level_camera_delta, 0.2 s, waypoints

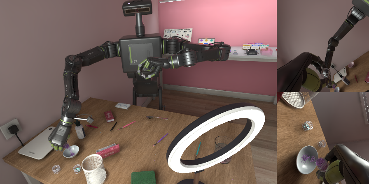R -425 576 594, -40 90 16, -16 11 -98, 4, tips 15 28 124, 18 47 123, 6 46 60, -10 44 56, -22 42 50. L 3 288 757, -68 73 -1, 71 66 -23, 20, tips 15 -30 124, 24 -68 125, 5 -63 124, -10 -43 56, -22 -42 51. Base. Camera 621, -4 45 89, 100 8 0

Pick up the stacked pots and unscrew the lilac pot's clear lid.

R500498500502500513496t501526492i504481490m500499502r500500500l500500500 L500500500500500500485t505467485i497522492m500512495r500500500l501501500 B500500500
